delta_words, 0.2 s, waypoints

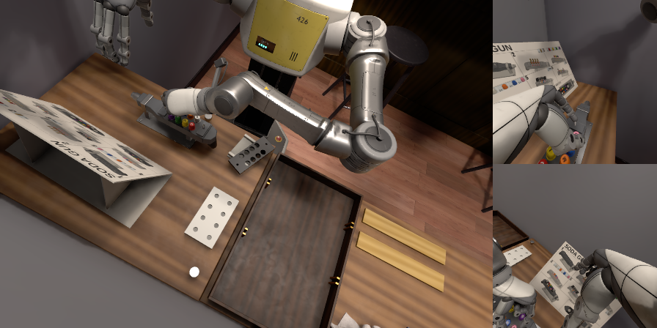R -152 392 449, 0 100 0, -35 0 -94, 104, tips 9 -10 133, 25 112 135, 7 113 135, -11 113 131. L -86 615 487, -16 80 58, 96 0 28, 15, tips 15 -29 134, 16 -73 135, 7 -48 76, -11 -44 70. Base. Camera 766, 17 89 42, 98 -19 0

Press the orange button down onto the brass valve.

R right 0 tipaway 0 L up 2 close 1t500500500i499500500m499500502r500500500 B500500500
